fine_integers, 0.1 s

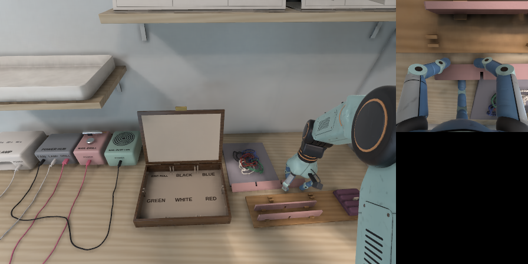R 445 -219 795, 0 0 -100, 55 83 0, 52, tips 0 -34 147, 29 17 146, -29 17 147. Base. Head -8 40. Camera 68 198 1407, 76 -11 -64, -14 -99 0
44544,-21936,79520,9060,30072,-2,5182,0,-3412,14721,2899,1743,14632,-2938,1668,14671,0,0,0,-1380,6894

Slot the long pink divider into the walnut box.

45064,-21895,79531,9053,30073,0,5208,0,-3427,14704,2880,1709,14634,-2974,1678,14680,4,1,1,-1381,6872
